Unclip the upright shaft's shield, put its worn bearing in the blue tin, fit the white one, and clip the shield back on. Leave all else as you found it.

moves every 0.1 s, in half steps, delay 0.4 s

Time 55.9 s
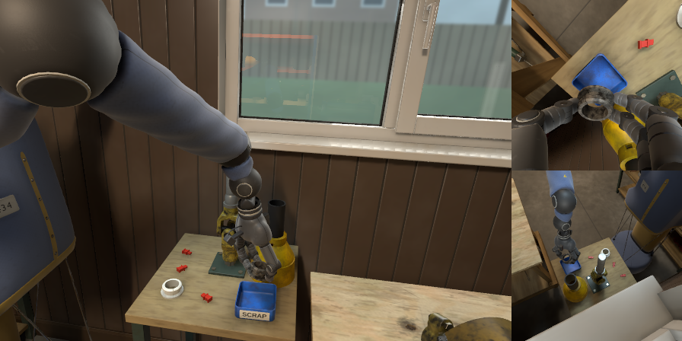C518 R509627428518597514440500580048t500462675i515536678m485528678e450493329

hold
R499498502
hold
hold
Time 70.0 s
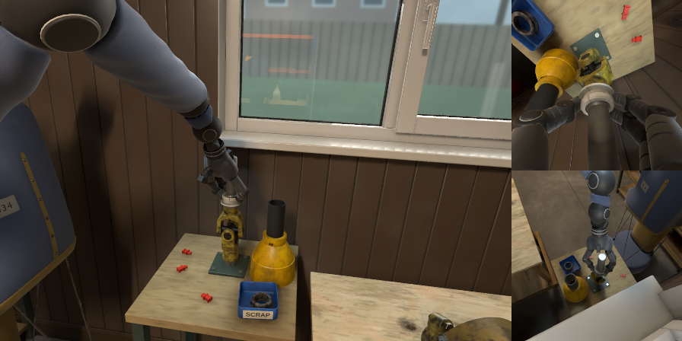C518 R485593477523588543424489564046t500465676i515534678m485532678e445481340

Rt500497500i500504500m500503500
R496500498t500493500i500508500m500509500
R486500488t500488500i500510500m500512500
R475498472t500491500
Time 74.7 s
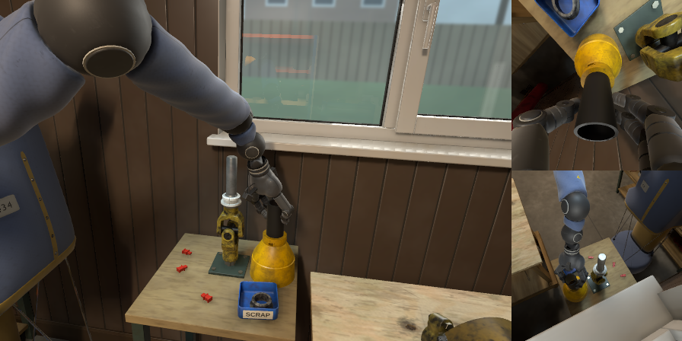C518 R521604468533589531432500574045t500464676i515533678m485531678e451487349

R502424501e477466499
R504412502e474464500
R504402500500502500500e471462501
R502396501500504500500e471460503
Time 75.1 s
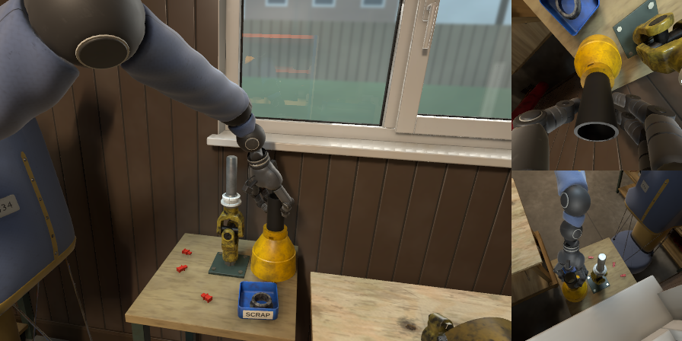C518 R521597468533589531432500574045t500465676i515533678m485531678e450485348

R499394502e468458504
R497394503e467458506
R492396503498502499500e467462506
R490396503e467462508
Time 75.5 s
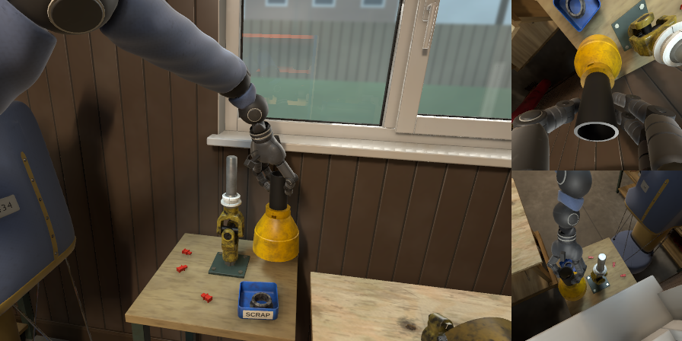C518 R522577468534589531433500574045t500465676i515533678m485531678e443476348

R490396504500502500500e465462512
R486396507500502500500e464462514
R484396508500502500500e465464518
R484396508500504500500e464464520
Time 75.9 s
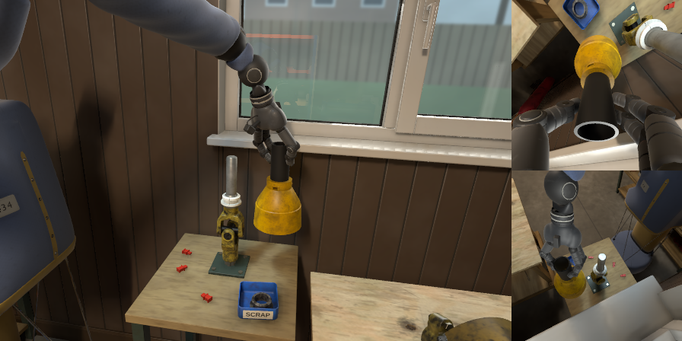C518 R521555468534589530434500575045t500465676i515533678m485531678e435466348

R478398511e463464522
R475400514e462464525
R467402517498502499500
R455408521
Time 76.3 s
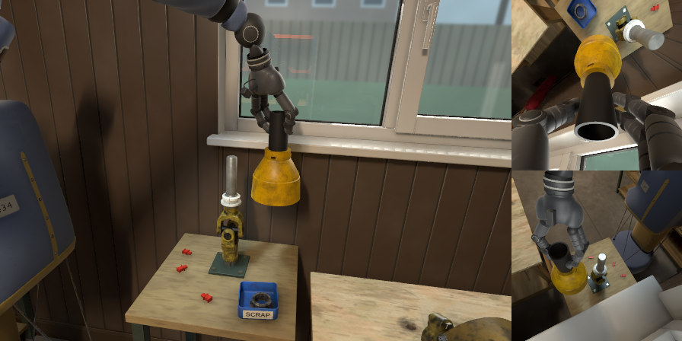C518 R518532469535589530435500576045t500465676i515533678m485531678e426457351

R437424522500504500500
R423442520
R412466520500502500500e464476494
R409488517e469480487
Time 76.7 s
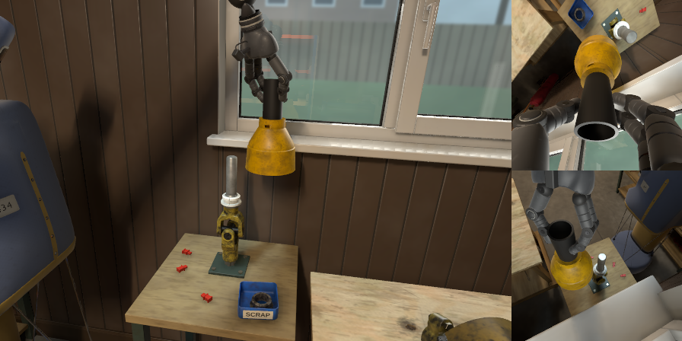C518 R512510472535589529436500577045t500465676i515533678m485531678e417448356

R421502513e480488485
R442506509
R472504506499500502500
R492500503
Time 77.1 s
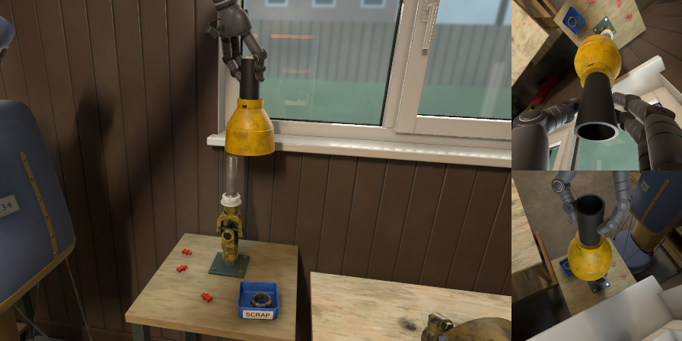C518 R494500476536589529438500579045t500465676i515533678m485531678e407441356

hold
hold
hold
R497526503t500532489i500473492m500474492
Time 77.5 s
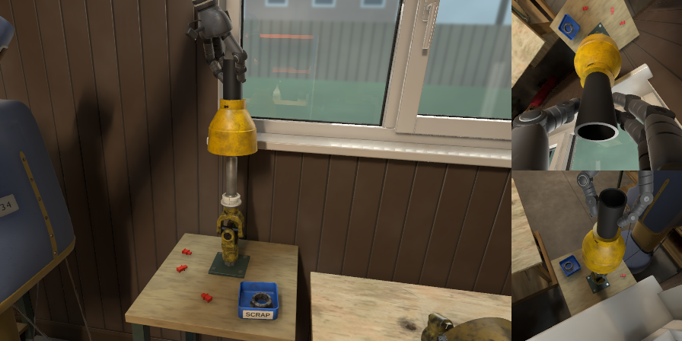C518 R484501477536589528438500579045t500465676i515533678m485531678e404439354

R498558504499500502500
R500578504t500533488i500472491m500474491e538526487
R498586504e538528485
R495596502e543532485
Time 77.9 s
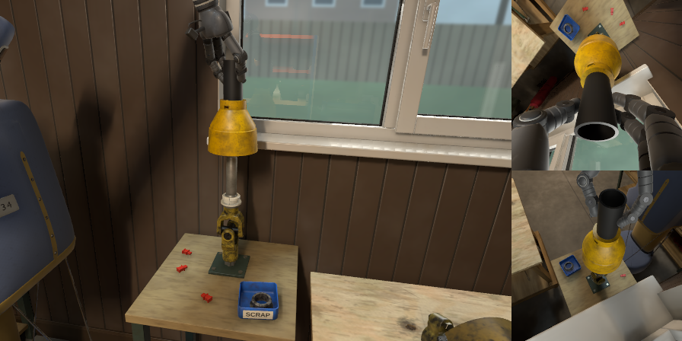C518 R484502477536589528438500579045t500465676i515533678m485531678e404439354

R495602502e546536488
R497604501e549538492
R497604503e550540494
R495602502e546540497
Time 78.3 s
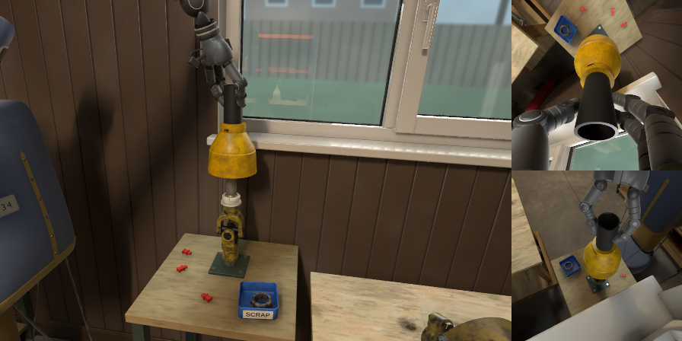C518 R485521477535589528438499579045t500465676i515533678m485530678e411444351

R495602502e545540501
R496592500e542538502
R497578501e538534502
R497554503e529526503
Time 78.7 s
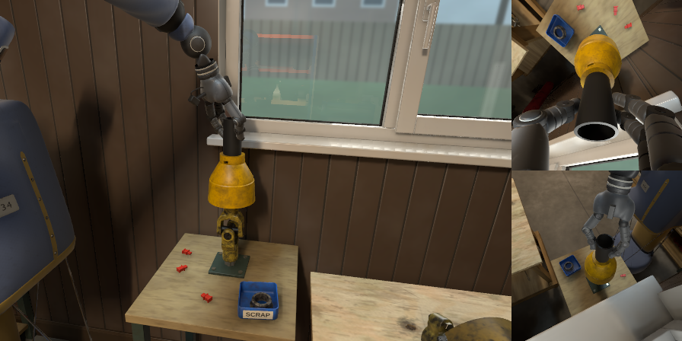C518 R485545477535589528438499579045t500465676i515533678m485530678e421452350

R497536501e521518502
R497526501e514516502
R497526501e514516502
R497526501e514516502
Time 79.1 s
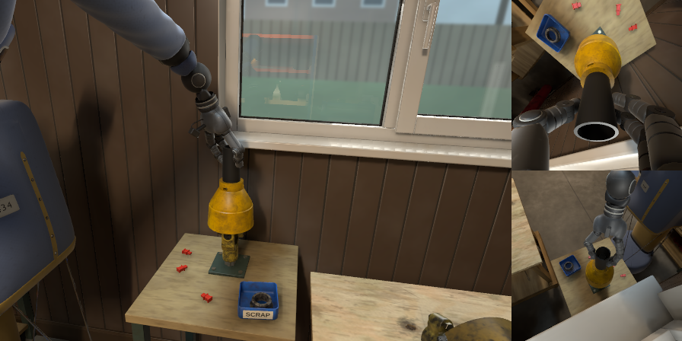C518 R485565477535589528438499579045t500465676i515533678m485530678e430460350

R497526501e516516502
R497530503e516518502
R498528504e514516502
R497518503
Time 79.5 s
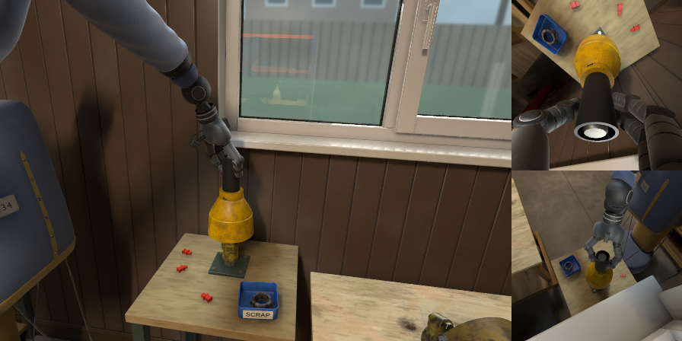C518 R485571477535589528439499579045t500465676i515533678m485530678e433463351

hold
R497516503
hold
hold
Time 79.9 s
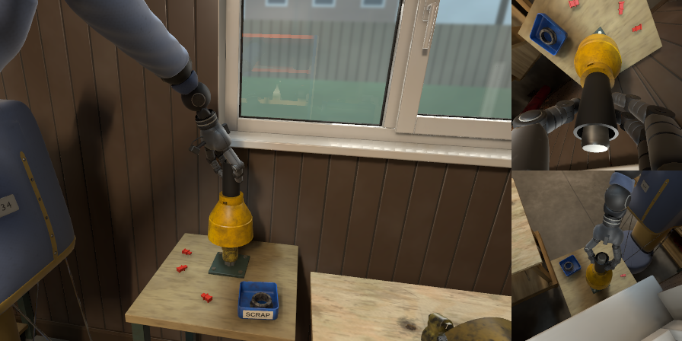C518 R485575477536589528439499579045t500464676i515533678m485530677e435465352

R497518503t500529492i500477495m500479495
Rt500507502i500495502m500497502
Rt500480508i500522506m500525506
Rt500455504i500547503m500547504
Rt500449498i500546499m500545500
Rt500465493i500531495m500531495
Rt500484494i500518495m500520494
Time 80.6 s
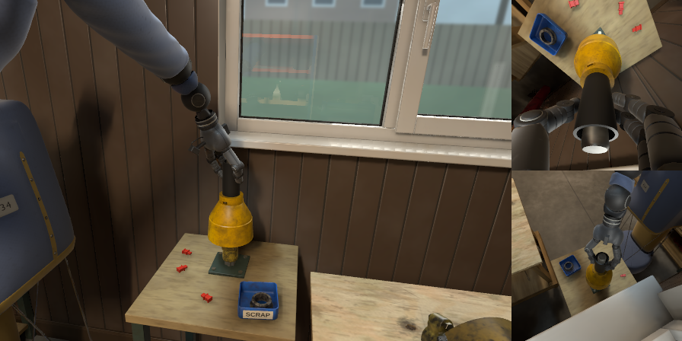C518 R485576477535589528438499579048t500463678i515534680m485532679e435465352

hold
Rt500499499
hold
Rt500498500m500501500
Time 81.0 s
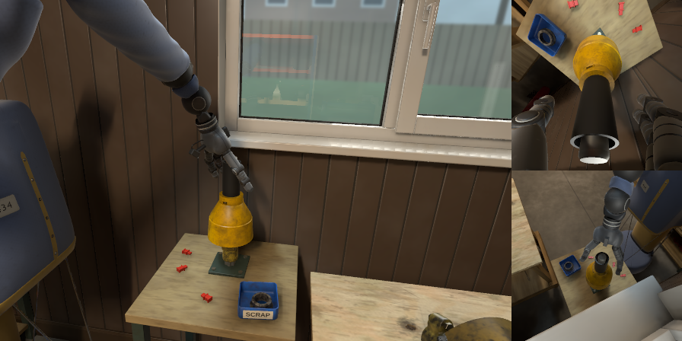C518 R484577477535589528438499579147t500412678i515582680m485580681e436466352

R496492500t500511500i500492500m500491500
R491480496t500512500i500488500m500487500
R488470493t500511500i500489500m500488500
R486464492t500508499i500490499m500489499
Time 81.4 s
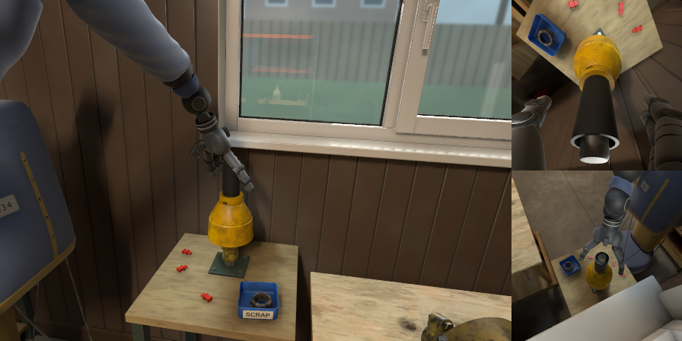C518 R485577477535589528438499579152t500410677i515590678m485590678e436466352

R484462491t500506500i500489500m500488500
R482462491t500506500i500489500m500488500e479482483
R483460489t500506500i500488500m500487500e476480484
R485460490t500507500i500489500m500488500e479484483
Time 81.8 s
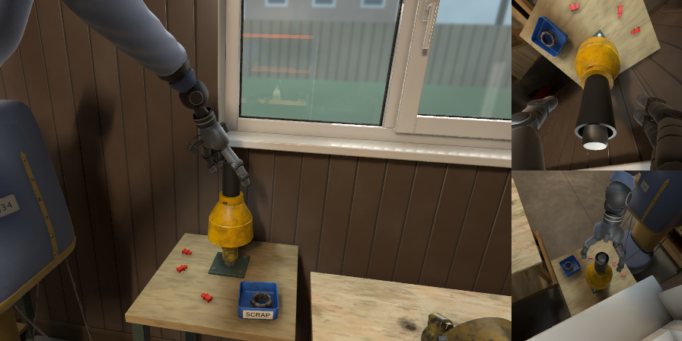C518 R483573476535589528438499579133t500422677i515577679m485576678e434464350

R483472495t500507500i500489500m500488500
R477498504t500508500i500488500m500488500
R476520512499502502500t500509500i500488500m500488495
R474534517498504504500t500509499i500488494m500488490
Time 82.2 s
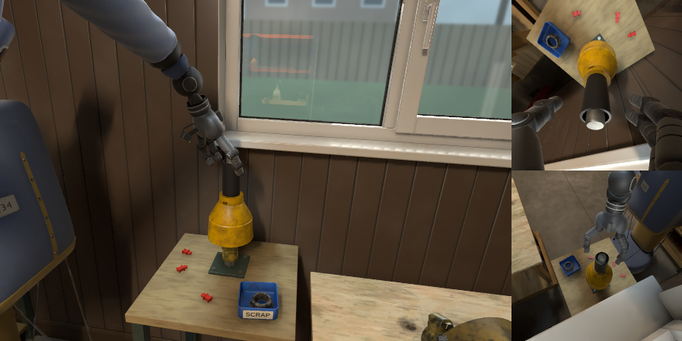C518 R479564473535589528438499579109t500430677i515563678m485561678e429460346

R471540518498504504500t500510499i500488488m500486483
R472542517498506506500t500509500i500487483m500488487e517510528
R472540515498508506500t500511495i500489488m500489493e515508532
R472540517498510506500t500512489i500490493m500490498e517512533
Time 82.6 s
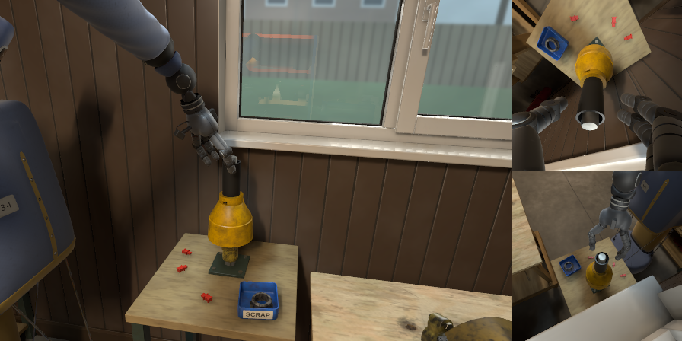C518 R475565474535590528439499579085t500440677i515549678m485545675e428459346

R474542517498510506500t500512485i500491498m500494499e519516534
R474542517497508507500t500513487i500494499m500495499e521516534
R474542515497508507500t500510493i500495500m500497500e521516532
R474542515498510506500t500507497i500497500e521518534
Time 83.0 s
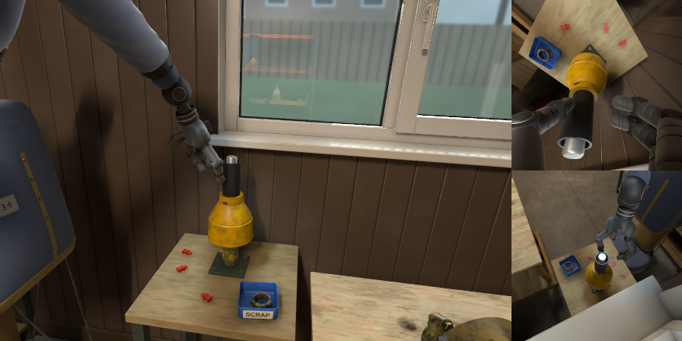C518 R469575477532591525444498583055t500453674i515532661m485530661e431460353

R472542515498510506500t500505499e519520534
R472542515498508506500t500505500e518520535
R475542514498510506500t500504500
R473542513498510506500t500506498i500497498m500496498
